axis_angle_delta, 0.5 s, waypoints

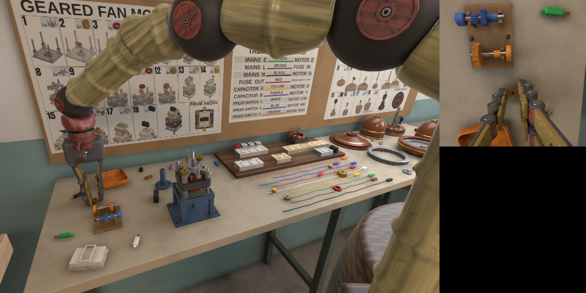R 413 724 27, 0 0 -100, -41 91 0, 18. Camera -174 368 459, 91 -1 -41, 1 -100 4

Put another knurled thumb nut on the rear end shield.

position: -0.1 -4.9 6.3; rotation: 0.01 0.00 1.00 28.4; gripper: 0.0
